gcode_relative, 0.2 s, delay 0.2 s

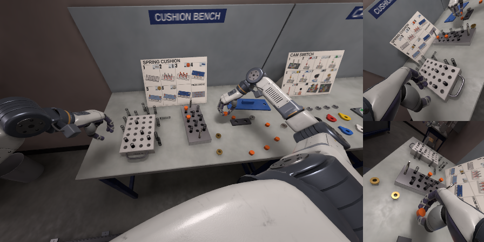R 453 -457 100, -12 -3 -99, 48 88 -9, 15, tips 15 31 124, 24 61 125, 6 61 125, -10 43 56, -22 42 51. L 493 127 193, 0 0 -100, -70 72 0, 25, tips 15 -27 124, 24 -67 125, 6 -67 126, -10 -40 66, -21 -39 59. Base. Camera 120 -32 586, 59 -27 -76, -41 -91 0

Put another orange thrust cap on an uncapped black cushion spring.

T1 G91 G1 X28.5 Y37.1 Z1.6 A-0.3 B1.4 C3.4 S0.0
T2 G91 G1 X0.0 Y0.0 Z0.0 A0.0 B0.0 C0.0 S25.6
